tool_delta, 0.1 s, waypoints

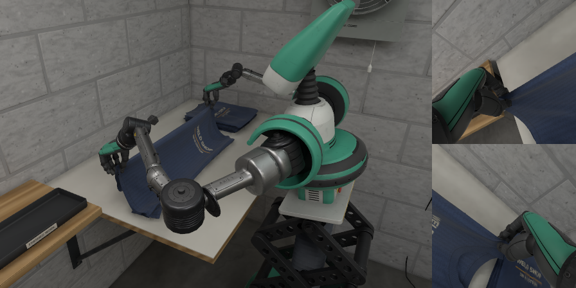R -24 606 1529, -10 99 4, -92 -11 38, 0, tips 15 38 124, 22 52 126, 5 51 125, -12 47 121, -28 85 110. L -316 606 963, -4 100 6, 88 7 -47, 0, tips 15 -36 125, 21 -51 126, 6 -51 125, -13 -47 122, -28 -48 109. Base. Camera 1563, 1 47 88, 100 -1 0

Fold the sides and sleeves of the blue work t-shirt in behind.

R499513514502500502500t505538478i497474486m500489494r500501500 L504494514502500500499t505457476i497525487m499511493r500500500l500500500 B500500500
